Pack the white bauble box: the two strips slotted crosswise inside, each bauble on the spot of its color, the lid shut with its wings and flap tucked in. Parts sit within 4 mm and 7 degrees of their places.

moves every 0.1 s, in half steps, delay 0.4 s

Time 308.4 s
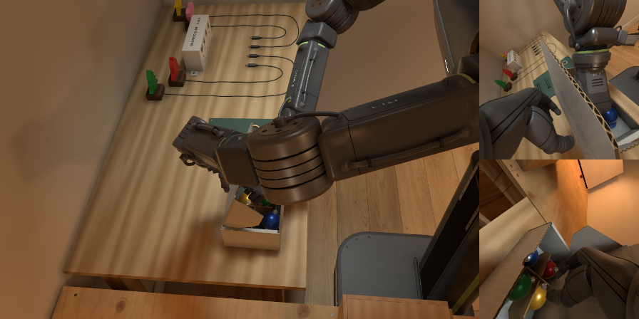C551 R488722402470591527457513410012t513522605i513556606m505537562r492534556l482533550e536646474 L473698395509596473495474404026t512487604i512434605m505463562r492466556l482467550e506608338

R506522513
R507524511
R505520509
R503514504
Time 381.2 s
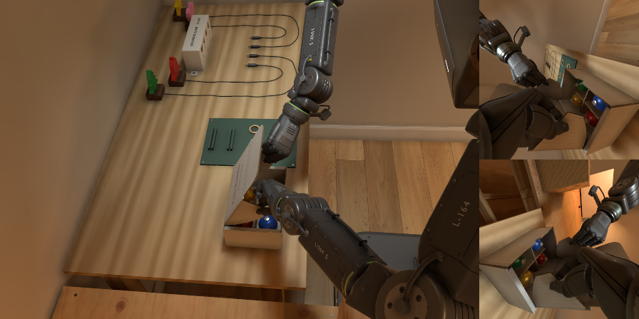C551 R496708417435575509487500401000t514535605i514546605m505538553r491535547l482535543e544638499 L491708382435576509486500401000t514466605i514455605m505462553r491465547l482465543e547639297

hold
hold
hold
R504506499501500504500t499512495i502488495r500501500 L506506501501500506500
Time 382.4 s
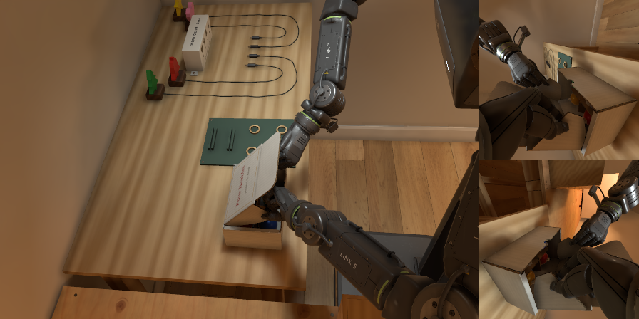C551 R498714417423563511487500401000t513535604i514546605m505538553r491536547l482535543e552647498 L494713381423562511486500401000t514466605i514455605m505462553r491465547l482465543e559649300

hold
hold
hold
hold
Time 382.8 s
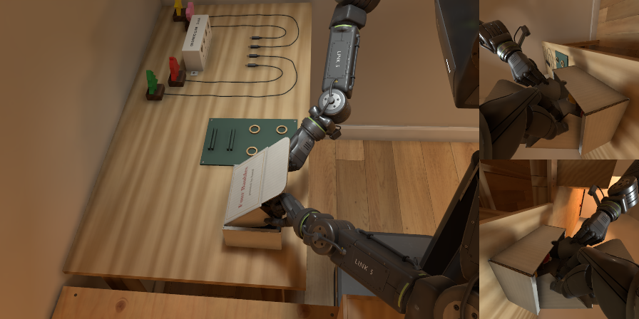C551 R499716418419558511487500401000t513535604i514546605m505538553r491536547l482535543e556650497 L494716380419557511487500401000t513466604i514455605m505462553r491465547l482465543e566653302

R502498502 L502500502
R501498504 L501500504
R501498506
R503498506 L501498504
R503498506 L501498504
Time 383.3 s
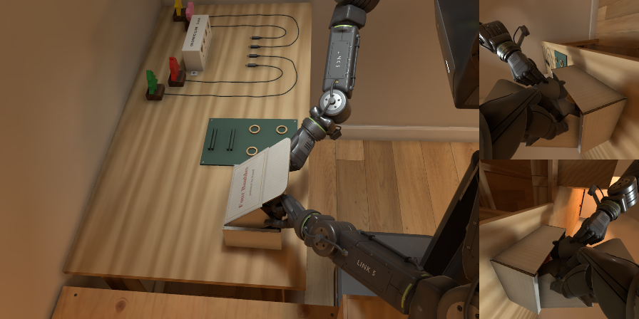C551 R499716418419558511487500401000t513535604i514546605m505538553r491536547l482535543e555650497 L494716380419557511487500401000t513466604i514455605m505462553r491465547l482465543e567654302

R503498506 L501500506
R503498506 L503500506
R503498506
hold
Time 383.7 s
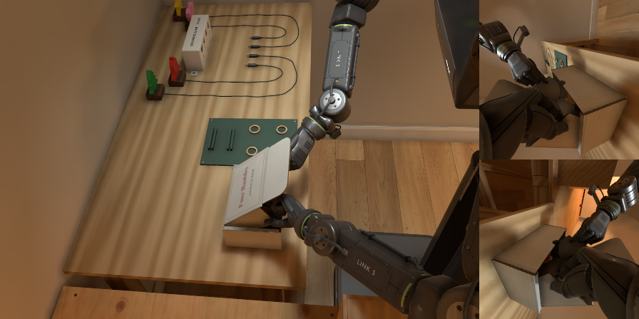C551 R499716419419558511487500401000t513535604i514546605m505538553r491536547l482535543e556650498 L494716380419557510487500401000t513466604i514455605m505462553r491465547l482465543e567654302

hold
L502500502
hold
hold
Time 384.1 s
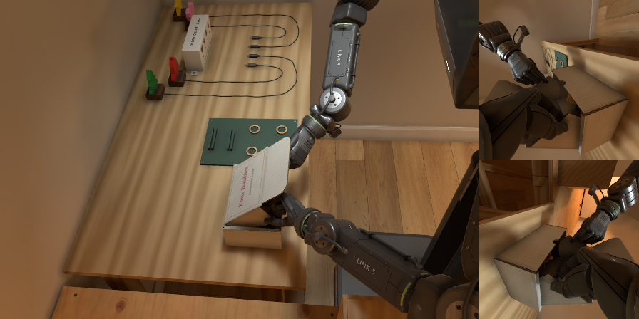C551 R500716420419558511487500401000t513535604i514546605m505538553r491536547l482535543e556650499 L494716381419557510487500401000t513466604i514455605m505462553r491465547l482465543e567654302

hold
Lt500491497i502509497r500499500
Lt500497499i501503499
Lt500501500i500499500r500501500
Lt500501500i499499500r500501500
Lt500501500i499498500
R502500500 Lt500502500i499497500
Lt500505500i499494500m500500501r500500501l500500501
Lt501505499m500499503r500501503l500501503
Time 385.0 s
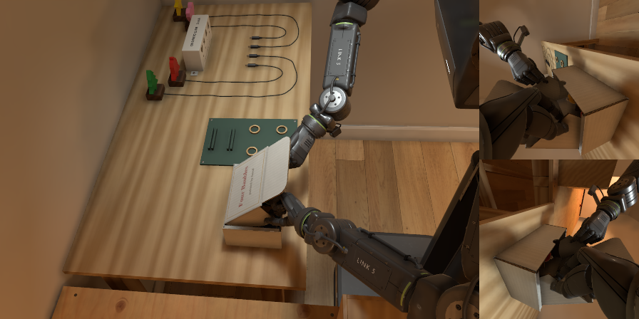C551 R500716420419558511487500401000t512535604i514546605m505538553r491536547l482535543e556649499 L495716381419557510487500401000t512468605i514454605m505462553r492465547l482465543e567654302

Lt501505499m500501505
Lm500501503r500501506l501502505
Lm500502504l500500503
Lt500499499m500500504l500500503
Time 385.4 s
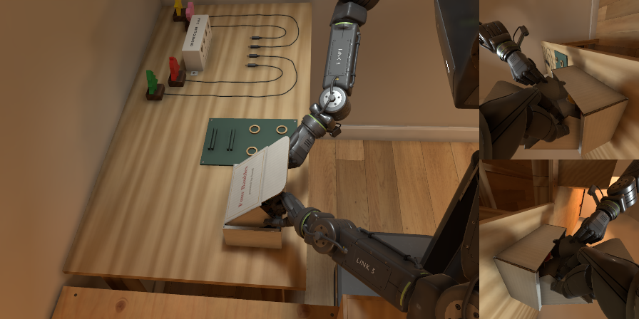C551 R500716420419558511487500401000t512535604i514546605m505538553r491536547l482535543e556649499 L495716381419557510487500401004t512472605i513450605m505462554r492465548l482465543e567654303

Lm500500504r500500502l500500501
Lt500497500m500500502l500500501
Lt500497500m500500502r500500501
Rt501511496i502487495 Lt500496500l500500501
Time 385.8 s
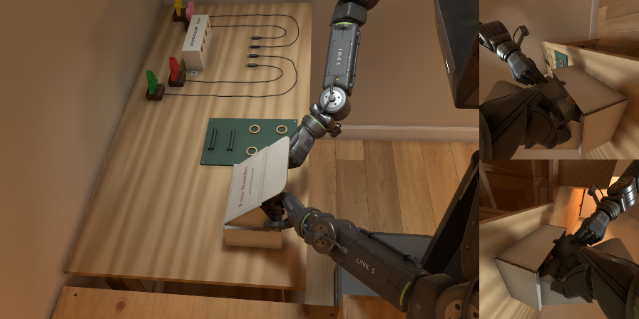C551 R500716420419558511487500401000t512535604i514546605m505538553r491536547l482535543e556649499 L494716381419557510487500401009t513477604i513448606m506464559r492466554l482466548e567654303

Ll501501501
Lt500496500
hold
L502498498
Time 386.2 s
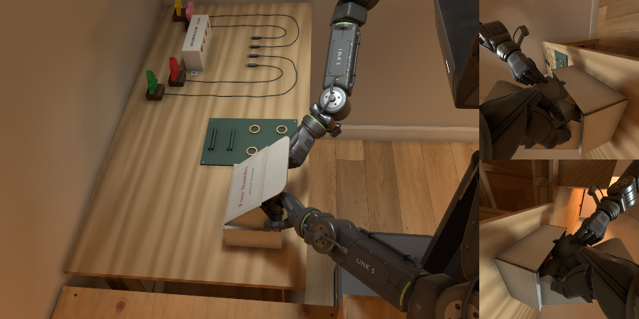C551 R500716420419558511487500401000t512535604i514546605m505538553r491536547l482535543e556649499 L494716381419557510487500401008t513476604i513448606m506464562r492466555l482466549e567654303

hold
L501500496
hold
L501500496
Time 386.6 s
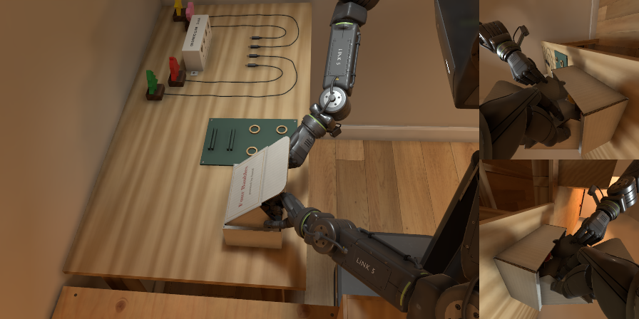C551 R500716420419558511487500401000t512535604i514546605m505538553r491536547l482535543e556649499 L494716381419557510487500401006t513474605i513448606m506463563r492467555l482467550e567654302

hold
L503498496
hold
hold
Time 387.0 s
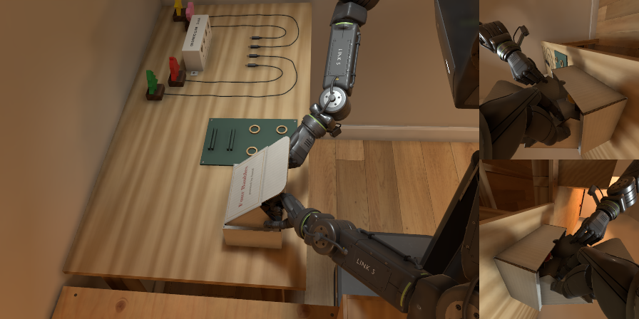C551 R500716420419558511487500401000t512535604i514546605m505538553r491536547l482535543e556649499 L494716380419557511487500401005t513473605i513448606m506463563r492467555l482467550e567654302

hold
Lt500500499
Rt502512496
hold
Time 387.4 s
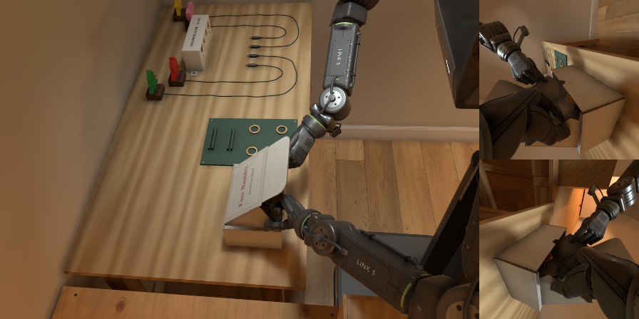C551 R500716420419558511487500401000t512535604i514546605m505538553r491536547l482535543e556649499 L494716380419557511487500401005t513473605i513448606m506463563r492467555l482467550e567654302

Lt500501500
Lt500501501e505504505
Le509506505
Le511508508
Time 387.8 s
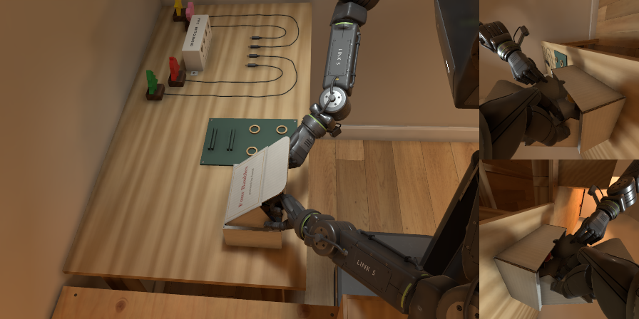C551 R500716420419558511487500401000t512535605i514545605m505538553r491536547l482535543e556649499 L494716380419557510487500401005t513473604i513448606m506463563r492467555l482467550e567654302

Lt500506500i500494500
L504498497500500498500t500511500i500488500e504500501
L509496493499500492500t500512500i500488500e499492492
L519492491498500486500e496484483
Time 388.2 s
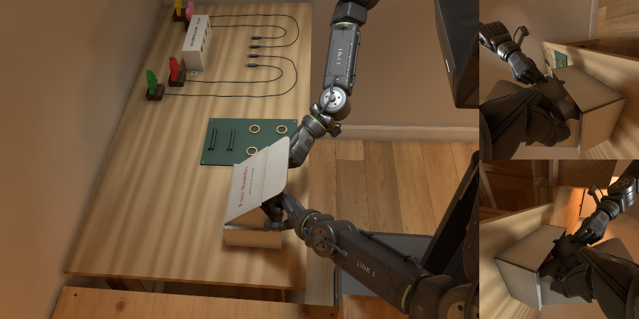C551 R500716420419558511487500401000t512535605i514545605m505538553r491536547l482535543e556649499 L494716380419557511487500401006t513474605i513448606m506463563r492467555l482467550e568654302

L530490490497500479500e491476477
L536488489497500475500e490472472
L536486487498500471500i500499500e484466470
L536486485496500469500
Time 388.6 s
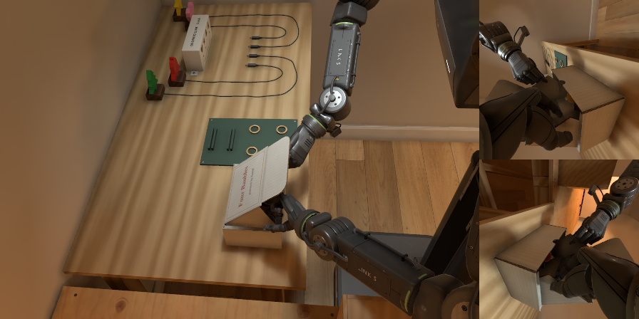C551 R500716420419558511487500401000t512535605i514545605m505538553r491536547l482535543e556649499 L495716379420559510487500401022t513484605i513437606m506463563r492467555l482467550e569653302

L526482473497500465500
L510476455495498459500
L488470438496496455500
L472466426495494451500
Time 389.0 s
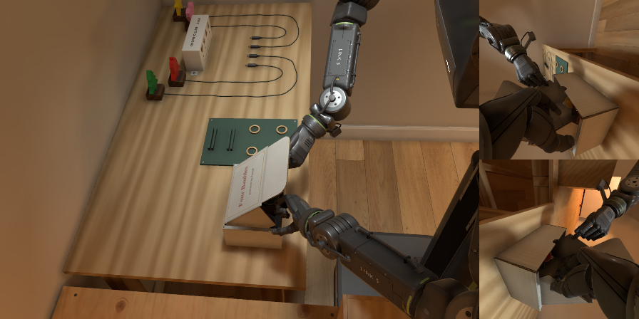C551 R500716420419558511487500401000t512535605i514545605m505538553r491536547l482535543e556649499 L500714377429569509487500401025t513487605i513435606m506463563r492467555l482467550e567649297

L447464426493494451500e420416479
L417460442493496451500e423448504
L393460473495500451500e414486537
L378460510499502451500e400512567
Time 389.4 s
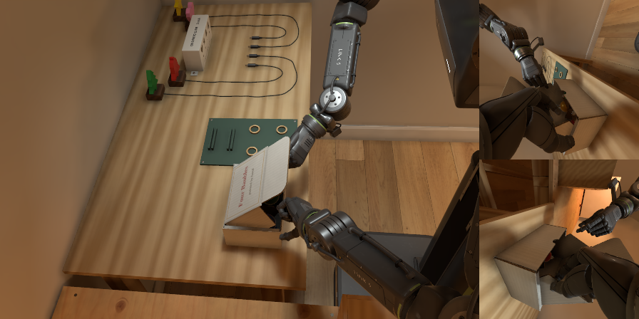C551 R500716420419558511487500401000t512535605i514545605m505538553r491536547l482535543e556649499 L502711371445583507488500401026t513487605i513434605m506463563r492467555l482467550e557636290

L386464549500502454500
L409470589500498458500
L440478615495496463500
L468486629488494468500
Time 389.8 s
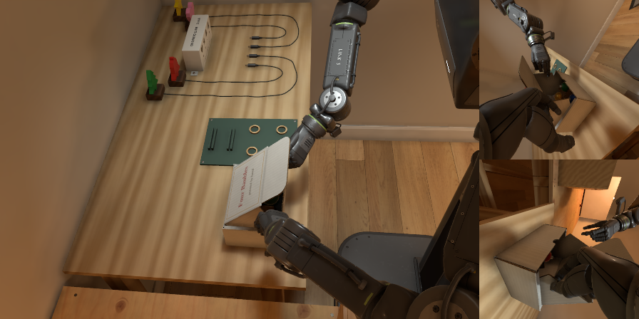C551 R500716420419558511487500401000t512535605i514545605m505538553r491536547l482535543e556649499 L490706362469595502490499401026t513487605i513434605m506463563r492467555l482467550e544631294

L496492623477496475500
L519494610466498479500
L532496589462500485500
L537496568463502487500e456484573
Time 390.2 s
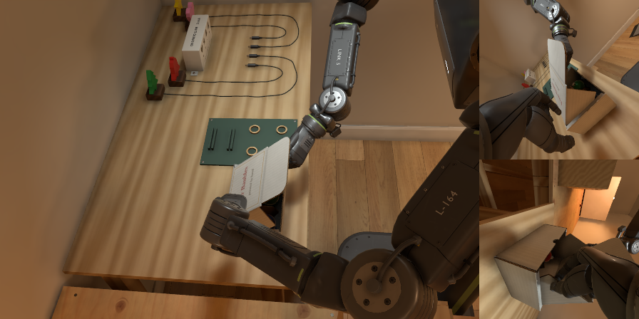C551 R500716420419558511487500401000t512535605i514545605m505538553r491536547l482535543e556649499 L476702375493600501490500400026t513487605i513434605m506463563r492467555l482467550e528635311

L532500547471502492500
L527504526480502495500
L521508511
hold
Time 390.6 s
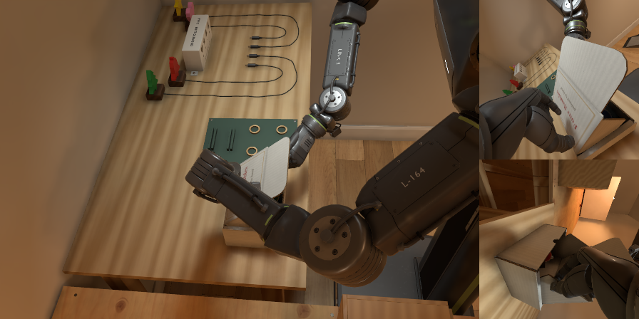C551 R500716420419558511487500401000t512535605i514545605m505538553r491536547l482535543e556649499 L479702391505599484491484402026t513487605i513434606m506463563r492467555l482467550e519634325

hold
hold
hold
hold
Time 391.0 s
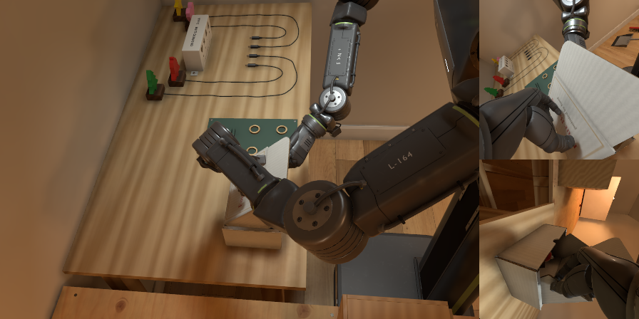C551 R500716420419558511487500401000t512535605i514545605m505538553r491536547l482535543e556649499 L483702396507596473489474404026t513487605i513434606m506463563r492467555l482467550e517633329

hold
Rt503512496i502488495
L502500498
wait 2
Rt501506498i501494498 L502500498
Rt499500500i500499500
Rt500499500i500501500 L504500497
Rt500498500i500502500
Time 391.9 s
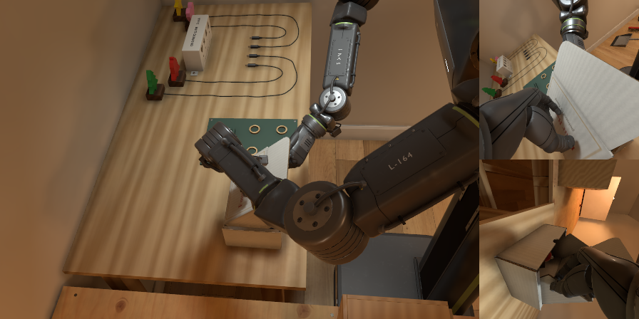C551 R500716420419558511487500401000t513535605i514545605m505538553r491536547l482535543e556649499 L483703395508596473489474404026t513487605i513434605m506463563r492467555l482467550e517633328

Rt501498500 L504500499
Rt501497500i500503500 L504500499
Rt500491500i499508500m500499503r500500501l500500502
Rt500487500i499513500m500498504r500498505l500499503
Rt500489499i499510500m500499506l500499505
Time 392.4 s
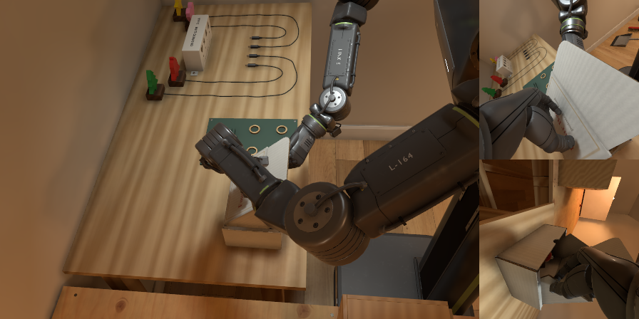C551 R500716420419558511487500401000t512532605i514547605m505538553r491536547l482535543e556649499 L483703395508596473489474404026t513487605i513434605m506463563r492467555l482467550e517633328

R504498501m500500503r500499503l500499504
R510498501m500500502r500500502
R520496501m500500502r500500502
R534494499r500499502l500500501
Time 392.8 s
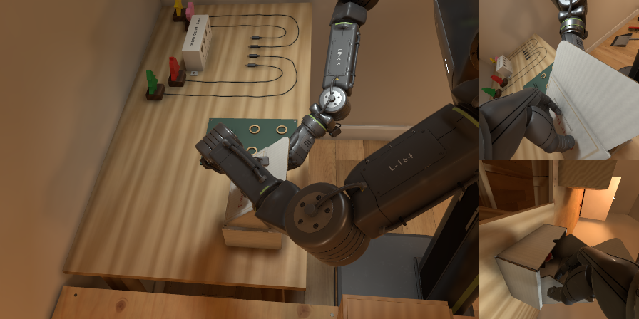C551 R500716420419558511487500401013t513521605i513558605m505536557r492534551l482534546e556649499 L483703395507596473489474404025t513487605i513434605m506463563r492467555l482467550e517633328

R547494496m500500502r500500502
R557492496m500500502r500500502
R561490494l501500501
R562482492499504494500m500500502e515502510
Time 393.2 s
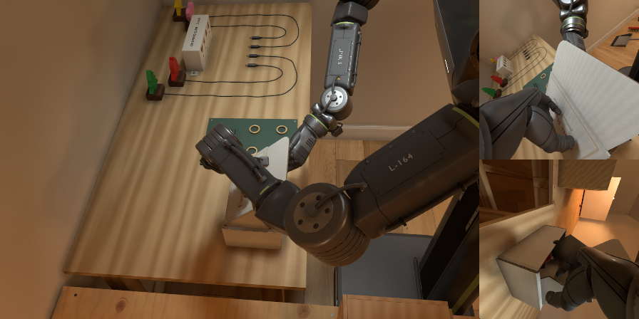C551 R502715420419558511487500401017t513519604i513560605m505536560r492534554l482533548e557649499 L483703395508596473489474404025t513487605i513434605m506463563r492467555l482467550e517633328

R564472487498512486500m500501501e507500505
R564456474496522473500l500499501e495502495
R564446460497532465500e487510476
R563446434505536466500e478534437
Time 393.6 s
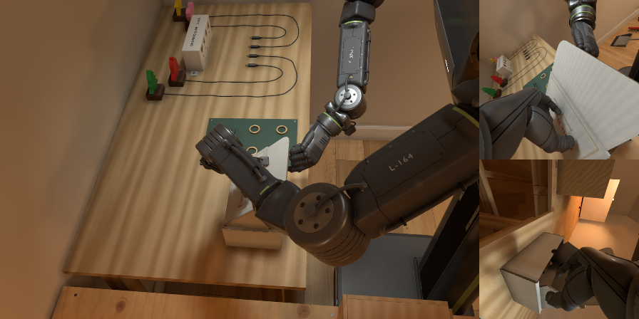C551 R511714419420559511486500401017t513519604i513560605m505536561r492534555l482533550e561650501 L483703395508596473489474404026t513487605i512434605m506463563r492467555l482467550e517633328

R562454414514534472500e487558399
R549466410515524482500e505566392
R533476422512514489500e518558410 L502500498
R515484450e520536442
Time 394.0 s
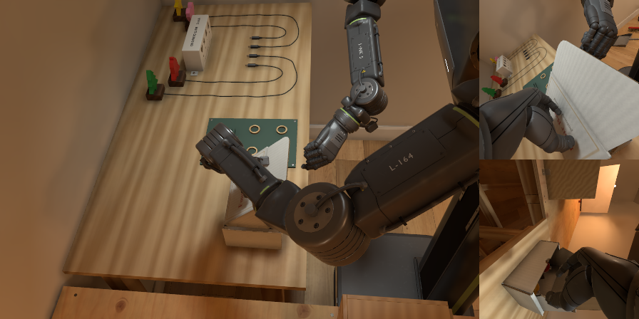C551 R521707414432570521472501404017t513519604i513560605m506537562r492534556l482532550e560652498 L483703395508596473489474404025t513487605i513435605m506463563r492467555l482467550e517633328

Re512518471 Li500500499
hold
hold
hold
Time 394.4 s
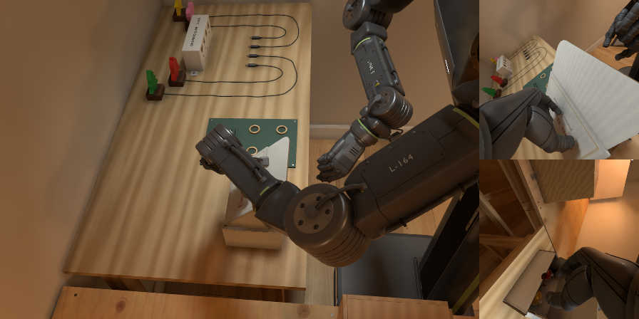C551 R527703401441574533462510408017t513519604i513560605m506537562r492534556l482532550e561661483 L483703395508596473489474404026t513487605i513434605m506463563r492467555l482467550e517634328

hold
R496502497504494503500e504502501 Li500500501
R488504496508486503500e506502499
R477508491517474506500
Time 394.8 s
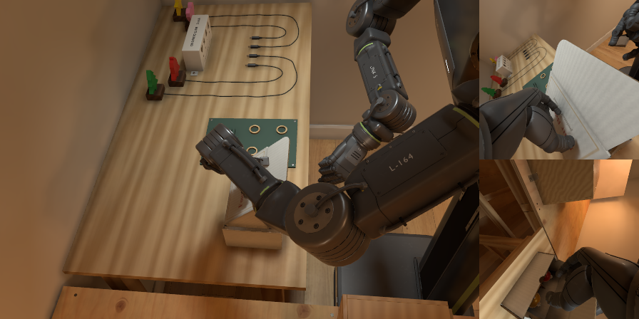C551 R527702400441574533462511408017t513519604i513560605m506537562r492534556l482532550e562662482 L483703395508596473489474404026t513487605i512434604m506463563r492467555l482467550e517634328

R469512488523464509500
R460514484529456512500
R456516484531450512500 Li501500500
R456516484533448512500
R454514486533448512500
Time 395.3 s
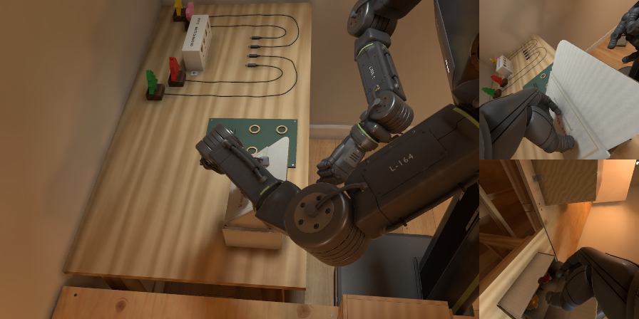C551 R525703400437571532470515406017t513519604i513560605m506537562r492534556l482532550e561662481 L483703395507596473489474404025t513487605i512435605m506463563r492467555l482467550e517633328

R454514486533448512500
R454514486533450511500 Li500499500
R454516486533450511500
R454514486533450511500
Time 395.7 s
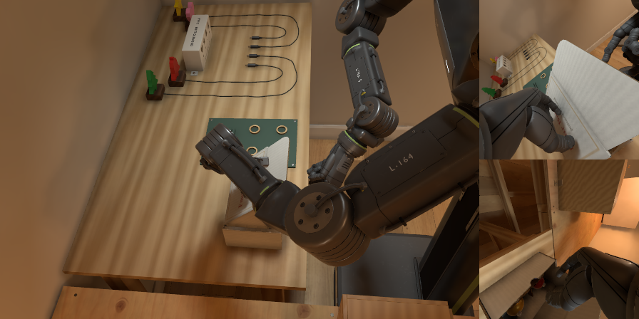C551 R517705397425561525494530405017t513519604i513560605m506537562r492534556l482532550e552657480 L483703395508596473489474404025t513487605i513435605m506463563r492467555l482467550e517633328

R454514486531450510500e437448475
R455512486529452510500e439446474
R463510489525460509500
R473508492519468507500
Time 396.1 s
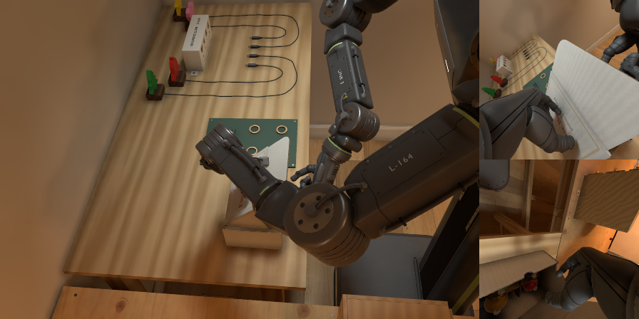C551 R509708394416553513517548414017t513519604i513560605m506537562r492534556l482532550e542651478 L483703395508596473489474404025t513487605i513435605m506463563r492467555l482467550e517633328

R484504496
R492502499506490503500
R500500500
hold
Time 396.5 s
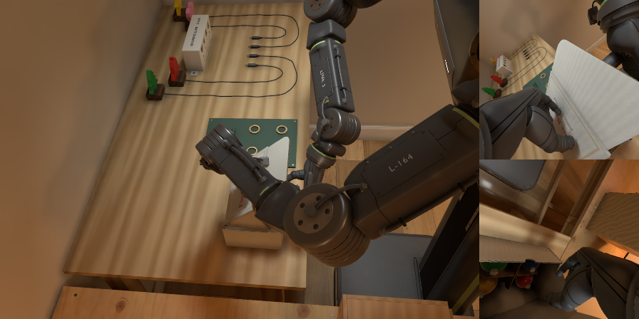C551 R502710391412547499534562429017t513519604i513560605m506537562r492534556l482532550e534643474 L483703395508596473489474404025t513487605i513435605m506463563r492467555l482467550e517633328

hold
hold
R502498500 L500498502500500498500i500499501
L498494502
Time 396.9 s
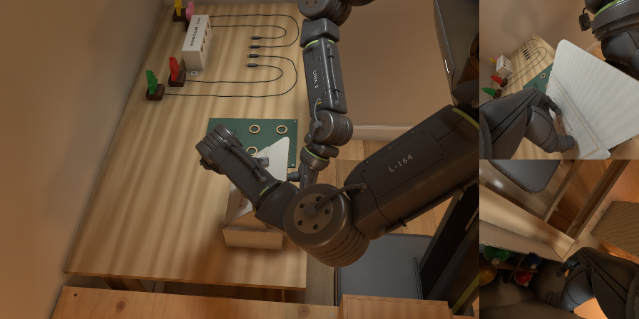C551 R500710391411545495537565434017t513519604i513560605m506537562r492534556l482532550e533642473 L483703395508596473489474404026t513487605i513434605m506463563r492467555l482467550e517633328

L496492501
L496492501
L496492501
L496492501i500501499
L494492503
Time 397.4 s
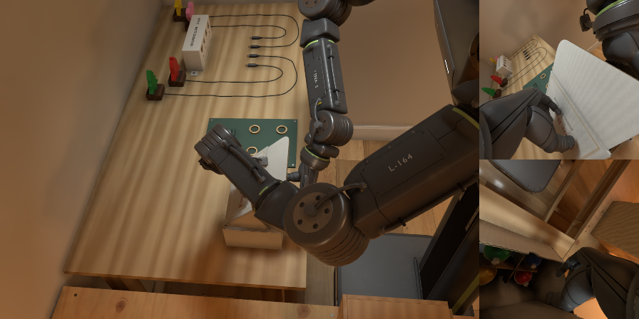C551 R500710391411546495537565434017t513519604i513560605m506537562r492534556l482532550e533642473 L483703395508596473489474404026t513487605i513434606m506463563r492467555l482467550e517633328

L494494503
L494494501
L494494501
hold
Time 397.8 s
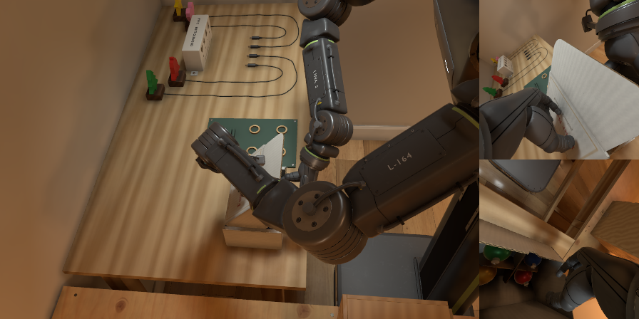C551 R500710391411545495537565434017t513519604i513560605m506537562r492534556l482532550e533642473 L482702395508596473489474404026t513487605i513434605m506463563r492467555l482467550e517633329

hold
hold
hold
hold
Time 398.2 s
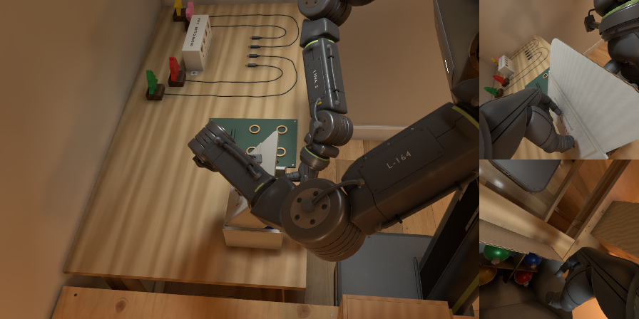C551 R500710391411546495537565434017t513519604i513560605m506537562r492534556l482532550e533642473 L480701395509596473489474404025t513487605i513435605m506463563r492467555l482467550e516633330

hold
Rt513506500i500510500m500499504r500500501
Rt533521494i501529497m498508526r500500514l500500504
Rt542538482i504546487m497543543r497523541l497507525
Rt532550468i506545480m498581527r494566539l489537537
Rt504552462i507531481m500581501r494583514l483565519
Rt490536473i507517487r497565490l486560501
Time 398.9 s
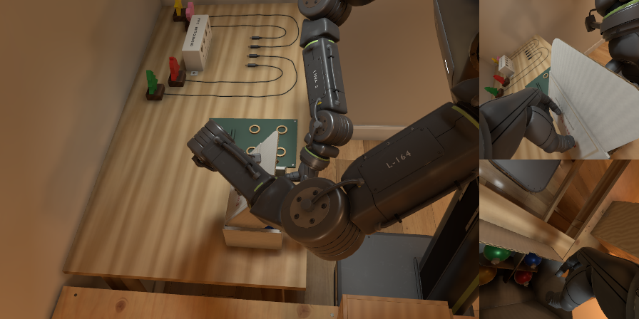C551 R500710391411546495537565434017t519521604i513565606m506536565r492533556l482532551e533642473 L480701395508596473489474404025t513487605i513435605m506463563r492467555l482467550e516633330

Rt491516488i504504497l494530491
Rt495503500i502496504m500500499r500508493l499509494
Rt497494508i502490509m500460516r501483511l500495503
Rt490488513i502483513m501419499r504436510l507465509
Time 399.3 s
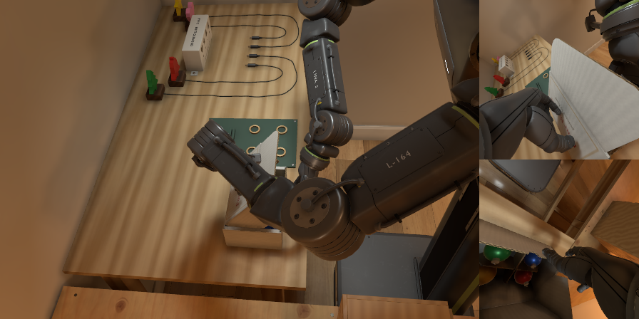C551 R500710391411546495537565434025t554582566i520617585m503621594r486610592l467589583e533642473 L480701395508596473489474404025t513487605i513435605m506463563r492467555l482467550e516633330

Rt482484513i502480513m501418466r506416479l514438490
Rt479487508m500450450r505436454l514443466
Rt483494503i501493504m500486462r502474452l512471462
Rt491495501i500497501l505495475
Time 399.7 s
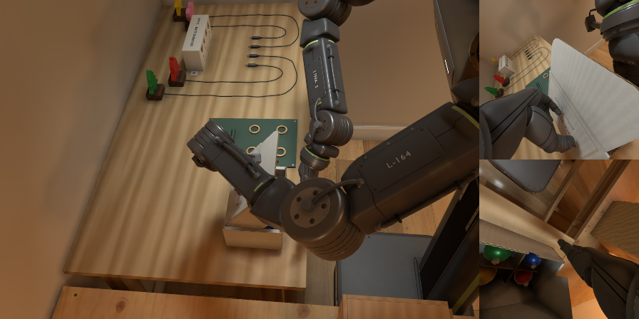C551 R500710391411546495537565434012t549582569i523612590m504602603r486608593l466593580e533642473 L480701395508596473489474404025t513487605i513435605m506463563r492467555l482467550e516633330

Rt493495500i500497501m500500495l501500493
Rl500500497
R502498500494504497500t500492499i500499500m500500499
R502498500489510494500t499497499
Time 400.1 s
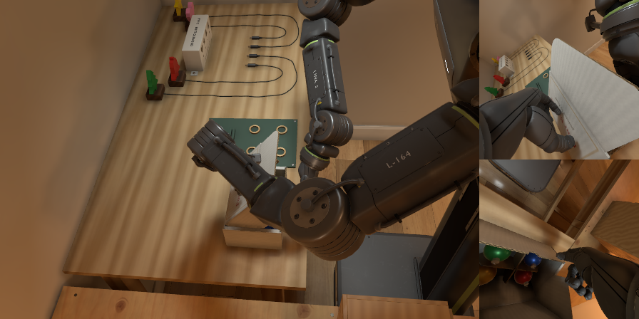C551 R500710391411546495537565434000t534572580i524595601m504534557r492531553l481531552e533642473 L480701395508596473489474404025t513487605i513435605m506463563r492467555l482467550e516633330

R502498500477516491500t500497500r500501500l500500498
R502498500469522488500
R502498502464526485500
R500496502462528483500
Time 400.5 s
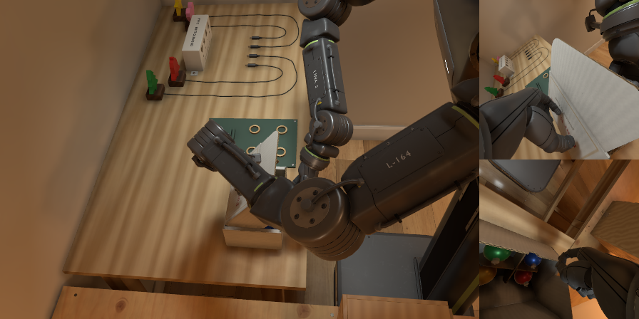C551 R500710391411546495537564433000t528568579i524592602m504534554r491531549l481531548e533642474 L480701395508596473489474404025t513487605i513435605m506463563r492467555l482467550e516633330

R497498506462532483500
R495502509466534481500
R492506517470538482500
R487510522474540480500
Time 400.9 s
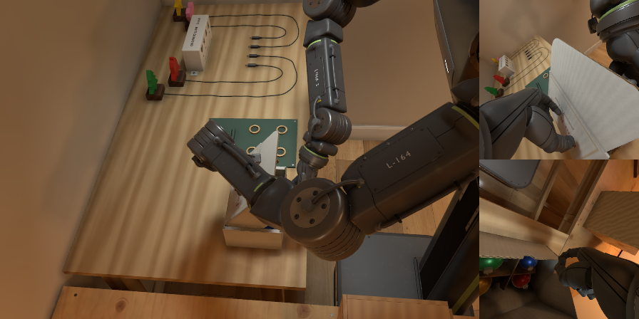C551 R500710391414552497532549419000t528566579i524592602m504534554r491532549l481531546e538647477 L480701395508596473489474404025t513487605i513435605m506463563r492467555l482467550e516633330

R484512526477542479500
R482514530479542479500
R480516532481542479500
R477520533485540480500
